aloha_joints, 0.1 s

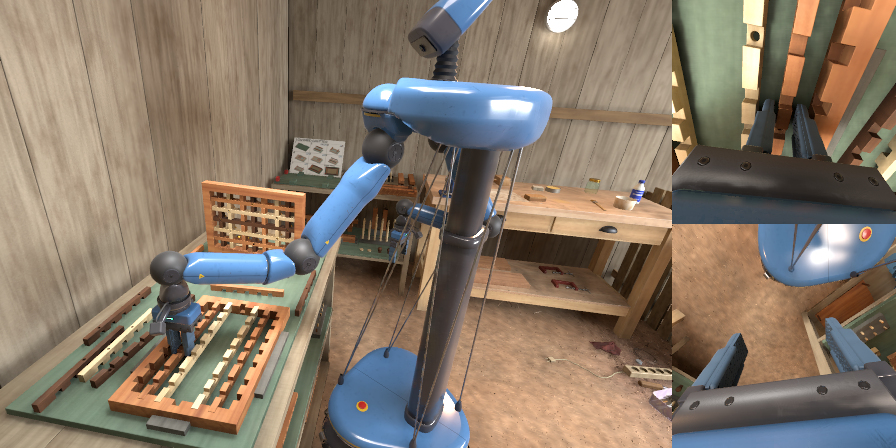R joints -9 -42 138 0 -96 8, 185 -200 800, 0 0 -100, 0 100 0, 94. L joints 69 34 70 0 -105 -129, 281 727 862, 0 -1 -100, 87 49 -1, 24. Torso joints 659. Base. Camera -378 1008 1472, 56 -74 -38, -78 -62 6
[1.197, 0.597, 1.218, -0.001, -1.825, -2.251, 0.26, -0.150, -0.730, 2.401, 0.000, -1.670, 0.147, 1.00, 0.659, 0.000, 0.000, 0.000]

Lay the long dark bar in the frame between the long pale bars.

[1.197, 0.605, 1.247, 0.000, -1.863, -2.251, 0.26, -0.151, -0.729, 2.400, 0.000, -1.670, 0.148, 1.00, 0.660, 0.000, 0.000, 0.000]
